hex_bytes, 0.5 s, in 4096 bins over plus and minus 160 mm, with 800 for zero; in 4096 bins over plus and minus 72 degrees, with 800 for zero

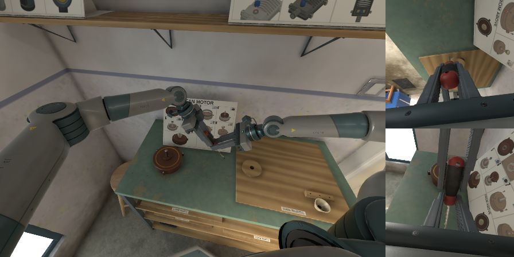R 100 537 433, -77 62 17, 22 0 98, 26. L 77 509 438, 55 82 -12, 21 0 98, 35. Base. Camera 1590, 0 70 71, 100 0 0

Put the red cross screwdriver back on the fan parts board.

800800800800800800DE88078037268008017F988D800800800
